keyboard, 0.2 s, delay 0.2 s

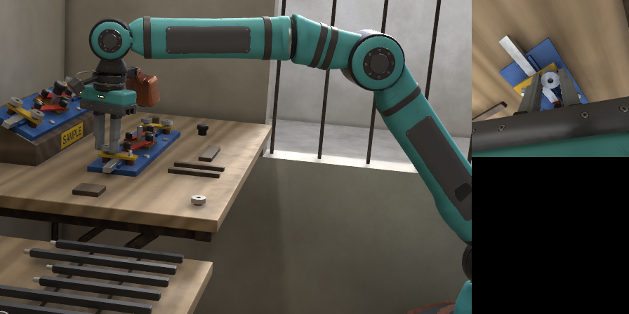R -244 398 1605, -1 100 0, -88 -1 48, 26. Camera 447, 2 24 97, 100 -7 0

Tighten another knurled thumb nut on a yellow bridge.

> e2 z10
